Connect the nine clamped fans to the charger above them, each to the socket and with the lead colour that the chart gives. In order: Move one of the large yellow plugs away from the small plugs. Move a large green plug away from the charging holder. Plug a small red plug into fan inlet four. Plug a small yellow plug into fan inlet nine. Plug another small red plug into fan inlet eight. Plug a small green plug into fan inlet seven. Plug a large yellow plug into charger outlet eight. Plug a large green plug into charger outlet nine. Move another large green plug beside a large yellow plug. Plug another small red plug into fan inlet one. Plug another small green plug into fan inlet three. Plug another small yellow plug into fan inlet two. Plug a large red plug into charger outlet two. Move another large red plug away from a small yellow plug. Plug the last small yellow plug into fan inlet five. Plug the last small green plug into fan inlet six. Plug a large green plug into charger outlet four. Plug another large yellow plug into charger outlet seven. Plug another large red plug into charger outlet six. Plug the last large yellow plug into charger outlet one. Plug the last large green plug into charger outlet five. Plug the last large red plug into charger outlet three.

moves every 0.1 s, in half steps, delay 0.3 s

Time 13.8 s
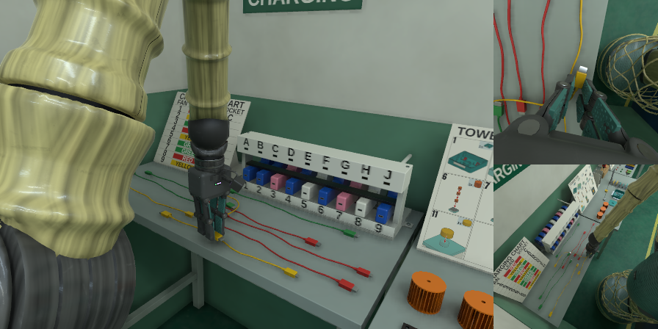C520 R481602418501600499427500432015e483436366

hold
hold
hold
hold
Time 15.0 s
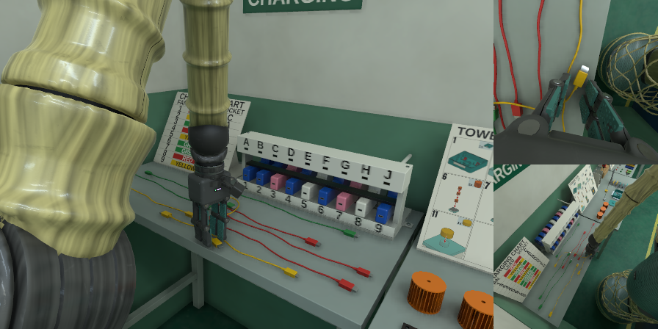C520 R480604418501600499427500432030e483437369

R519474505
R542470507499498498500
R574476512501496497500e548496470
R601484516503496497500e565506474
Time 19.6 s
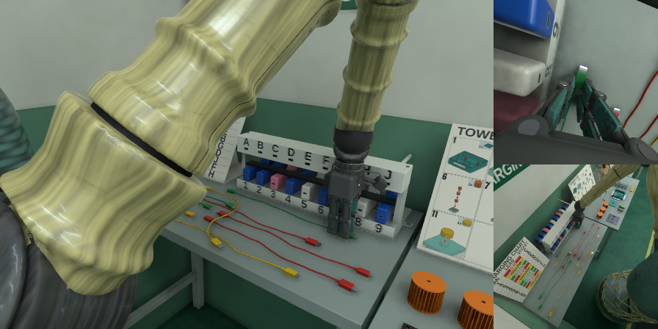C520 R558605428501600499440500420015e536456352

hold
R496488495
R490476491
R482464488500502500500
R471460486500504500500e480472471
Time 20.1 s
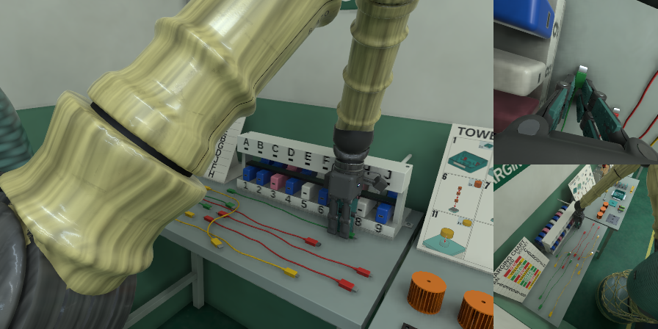C520 R558605428501600499440500420015e536456352

R447468476498506501500
R427482462498510501500
R410492452500512500500e444458490
R403498446501512502500
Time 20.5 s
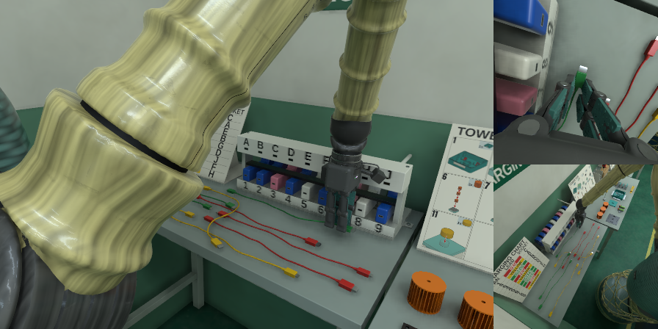C520 R554598425501600500439500421015e533451347

R405500445499512503500
R408502448499512503500
R424510459498510501500e455478505
R442518469498508501500e471490514
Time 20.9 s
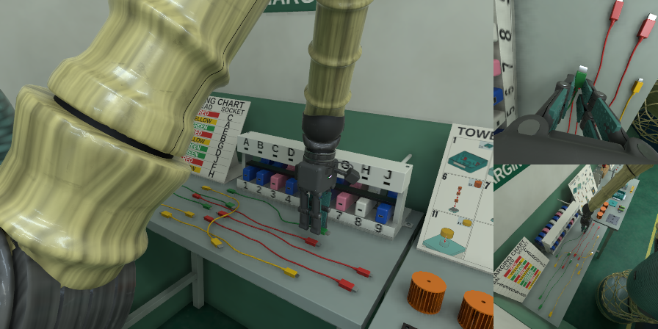C520 R536596416501600500433500426015e521442345

R469530482
R489534494
R497528499
R500518500
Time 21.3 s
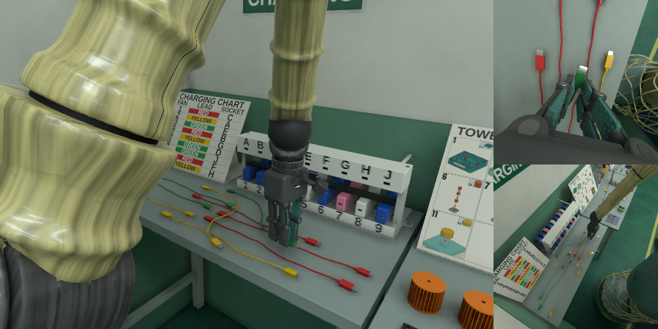C520 R519598406501600499427500431015e510437347

R500508500
hold
hold
hold
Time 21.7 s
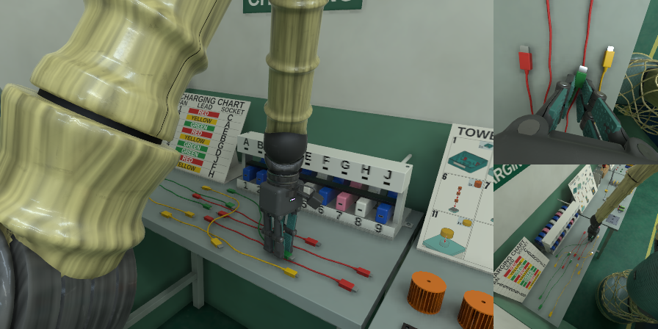C520 R518604406500600498427499431015e510439353

R500500500500500500515
hold
hold
hold
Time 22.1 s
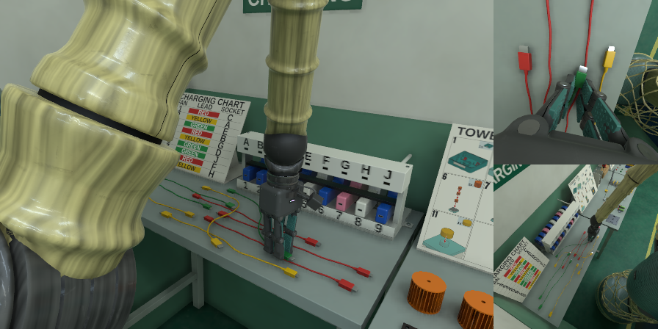C520 R518604406500600499427499431015e510439353

R500494500
R500486500
R511476496
R532468489499496498500
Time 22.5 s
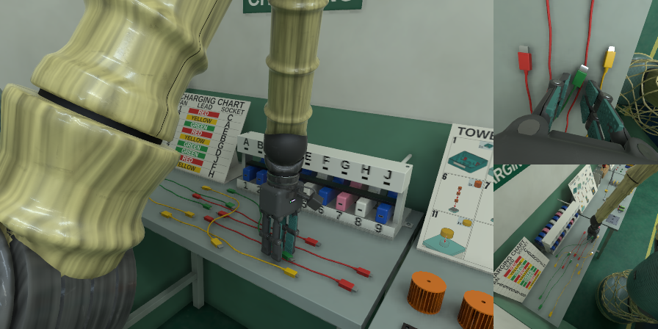C520 R518604406500600499427499431030e510439353

R561468480499492498500e530494445
R588476472497488497500e545502439
R604484465496486495500e551508443
R609486465495486493500e547510449
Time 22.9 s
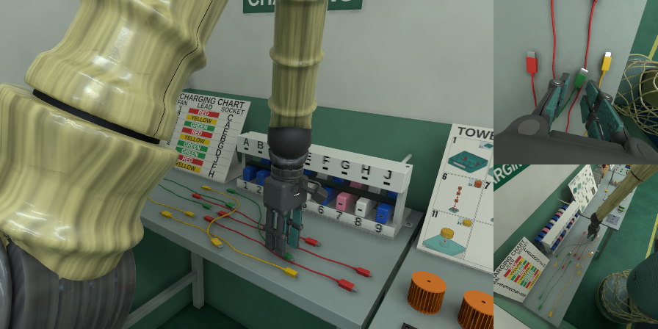C520 R523599404501600499429500430030e513437344

R597494468495488493500
R574510475496490495500
R546520486499494496500
R519522494
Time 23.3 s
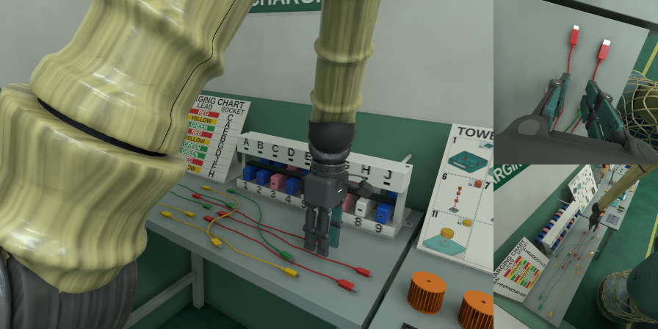C520 R542595398503600497435500424030e521438334

R504514499
R500506500
hold
hold
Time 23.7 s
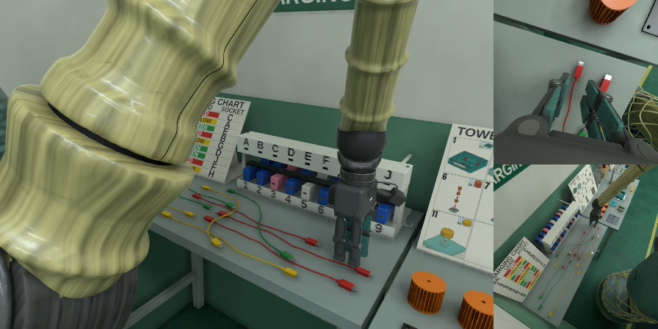C520 R553598394505600496439500421030e527442333

hold
hold
R501506502500498500492
R501516504
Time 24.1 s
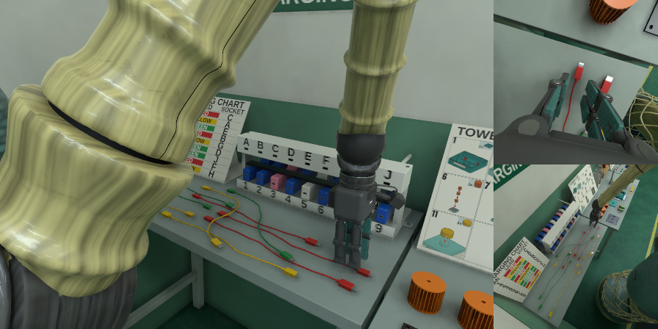C520 R554599394506600495438500421030e526442334

R501522504497498499500
R501520502e507510517
R498512501500500500500e509508505
R499508498
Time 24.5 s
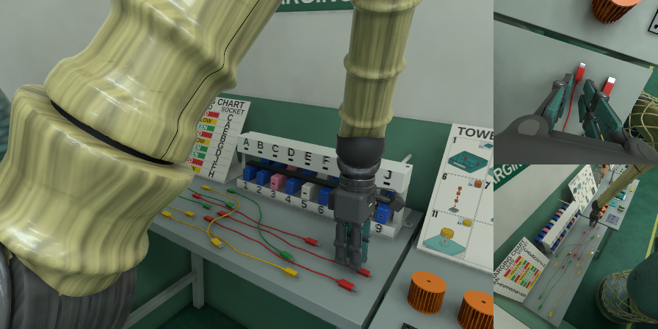C520 R554602394506600495439499420022e527443338

hold
hold
R498500501500500500487
hold
